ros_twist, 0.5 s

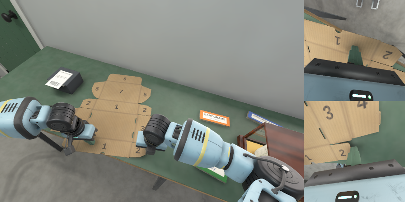R 338 -223 882, 1 9 -100, -9 -99 -9, 0. L 362 24 875, -2 -20 -98, 9 98 -20, 0. Base. Camera 138 -201 1500, 59 -4 -80, 2 -100 6

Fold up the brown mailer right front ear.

right_twist: {linear: {x: 0.004, y: 0.025, z: 0.048}, angular: {x: 0.51, y: -0.05, z: 0.00}}
right_gripper: {position: 0.000}
left_twist: {linear: {x: 0.000, y: 0.000, z: 0.000}, angular: {x: 0.00, y: 0.00, z: 0.00}}
left_gripper: {position: 0.000}
cmd_vel: {linear: {x: 0.000, y: 0.000}, angular: {z: 0.000}}
